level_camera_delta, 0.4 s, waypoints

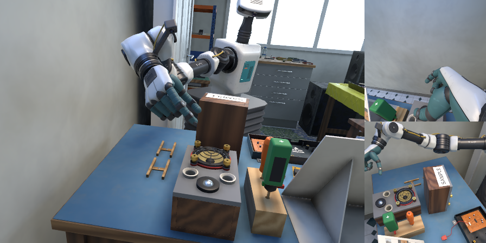R 38 174 498, 77 62 -16, -17 -4 -98, 46, tips 15 5 124, 15 88 126, 6 44 74, -9 40 66, -21 39 60. Base. Camera 456, 2 36 93, 100 -7 0

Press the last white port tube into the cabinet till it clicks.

R474474495499507494499t500500500i500500500m500500500r500499499l500500500
